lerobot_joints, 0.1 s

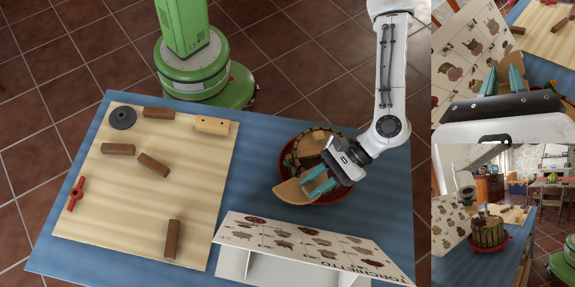R joints -5 96 127 58 -2 50 98, 898 -324 225, -19 -79 -58, -97 24 -1, 27. Torso joints 485. Base. Camera 999 -658 1014, -39 27 -88, 65 76 -5
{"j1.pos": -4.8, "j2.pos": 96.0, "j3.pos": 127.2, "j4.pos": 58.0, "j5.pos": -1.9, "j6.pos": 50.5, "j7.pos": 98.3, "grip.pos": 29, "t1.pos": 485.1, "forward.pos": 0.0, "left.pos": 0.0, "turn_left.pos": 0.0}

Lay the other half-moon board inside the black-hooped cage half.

{"j1.pos": -6.4, "j2.pos": 92.4, "j3.pos": 124.8, "j4.pos": 49.3, "j5.pos": 4.1, "j6.pos": 64.7, "j7.pos": 102.7, "grip.pos": 1, "t1.pos": 485.2, "forward.pos": 0.0, "left.pos": 0.0, "turn_left.pos": 0.0}
